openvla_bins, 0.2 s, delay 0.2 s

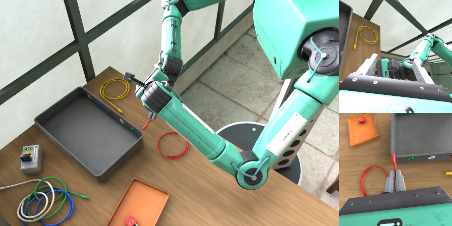R -65 12 1300, -35 91 24, -83 -41 37, 5. L -75 -124 1171, -18 -38 91, 66 -73 -17, 89. Base. Camera 1145, 1 -61 -79

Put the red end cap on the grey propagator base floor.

113 116 143 123 135 129 0 99 147 146 125 131 81 174 128 128 128
